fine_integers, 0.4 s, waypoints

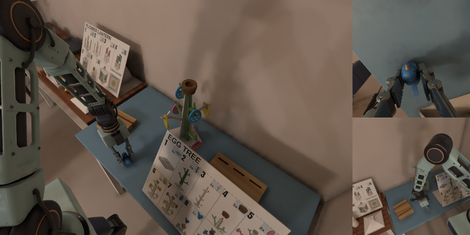R 310 199 37, -1 -25 -97, 100 -8 1, 29. Base. Camera 189 -236 780, 45 47 -76, 73 -68 1
31039,19876,3723,21692,20023,-2670,2929,0,0,0

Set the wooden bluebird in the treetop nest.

31834,19664,9749,23384,18243,-2840,3,-5,-24,0
